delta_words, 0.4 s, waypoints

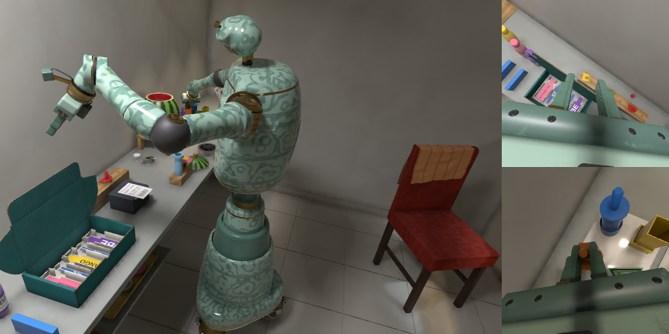R -327 775 2055, -27 77 57, 91 1 41, 14. L -508 425 866, -62 78 -8, -14 -1 99, 34. Base. Camera 888, 5 50 87, 100 -10 0

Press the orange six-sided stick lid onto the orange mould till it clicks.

R left 2 down 6 away 5 tipaway 0 close 14 L left 2 up 1 away 6 tipaway 0 B500500500
